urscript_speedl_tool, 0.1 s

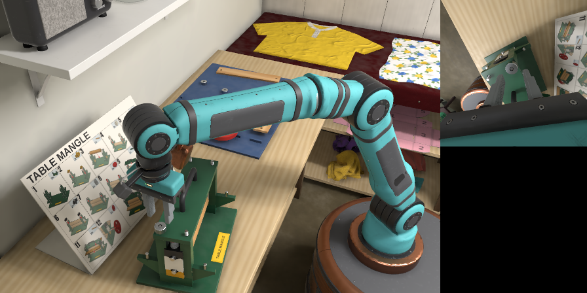R -124 699 665, 1 100 1, -90 1 44, 36. Base. Camera 934, 1 61 79, 100 -1 0

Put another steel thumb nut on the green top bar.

speedl(in_tool([-0.233, 0.059, -0.038, -0.01, -0.01, -0.71]), a=5)
rq_move(172)
set_base([0.000, 0.000, 0.00])
